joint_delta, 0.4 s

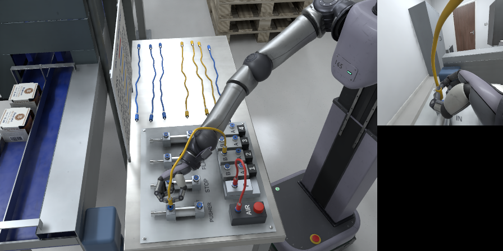R joints 61 4 107 39 14 13 -59, 725 91 80, 38 79 -48, 91 -42 3, 2, tips 16 29 90, 15 48 92, 5 38 52, -8 36 47. Torso joints 846. Base. Camera 878 550 893, -29 -62 -73, -91 42 -1

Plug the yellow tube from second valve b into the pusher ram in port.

R490487510480465502504498t502512494i503487492m500500501r500500500 B500500500
